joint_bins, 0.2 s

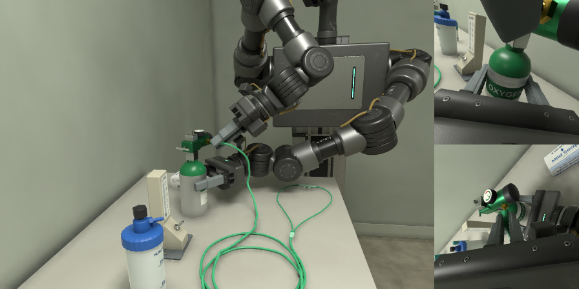R joints 130 -8 -146 109 -79 16 117, 525 -291 1021, 21 -78 -59, -82 20 -54, 11. L joints 69 -23 -111 63 27 -41 -103, 557 -353 933, 70 -71 -5, -71 -70 1, 63. Torso joints 668. Camera 1290 -133 1229, -94 -20 -26, -19 98 -4

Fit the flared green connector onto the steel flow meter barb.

128 132 127 114 130 145 98 1 128 128 128 128 128 128 128 124 128
